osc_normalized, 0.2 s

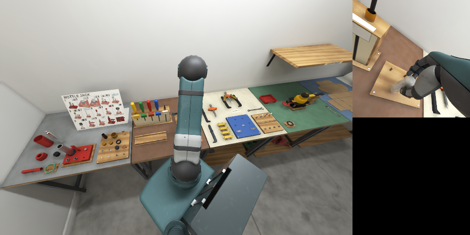R 375 -358 109, 0 0 -100, 63 -77 0, 32, tips 16 23 125, 21 70 126, 4 69 125. Base. Head -46 52. Camera -8 119 866, 43 -44 -79, -72 -70 0

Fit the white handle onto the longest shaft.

[-0.007, 0.004, -0.095, 0.000, 0.000, 0.000, 0.35, 0.000, 0.000, 0.000, 0.000, 0.000, 0.000, 0.000, 0.000, 0.000, 0.000, 0.000, 0.000, 0.000, 0.000]
